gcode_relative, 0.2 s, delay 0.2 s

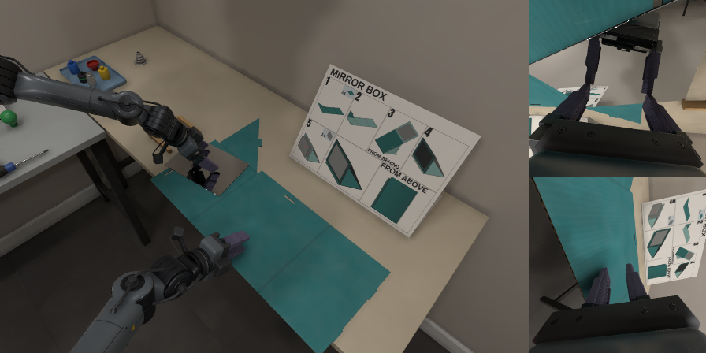R 394 -59 36, 87 18 -45, 44 9 89, 30. L 466 260 23, 52 -9 -85, 17 99 0, 94. Base. Camera 217 -435 776, 36 54 -76, 83 -55 0

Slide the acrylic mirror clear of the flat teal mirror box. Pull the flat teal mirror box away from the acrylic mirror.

T1 G91 G1 X-29.0 Y-3.3 Z-6.3 A1.1 B-6.3 C-0.3 S30.1
T2 G91 G1 X0.0 Y0.0 Z0.0 A0.0 B0.0 C0.0 S94.0
